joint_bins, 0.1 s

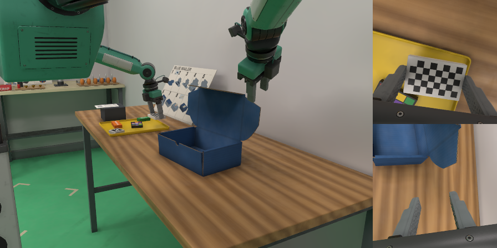R joints 107 74 -123 129 73 -37 -38, 511 -262 270, 43 43 -79, 87 4 49, 44. L joints 54 63 -78 89 68 -60 28, 596 457 67, 20 0 -98, -3 -100 -1, 83. Torso joints 755. Base. Camera -101 -846 392, 54 81 -25, 83 -55 0

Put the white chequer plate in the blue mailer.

128 128 128 128 128 128 128 101 127 127 128 140 120 122 143 170 128 128 128 128
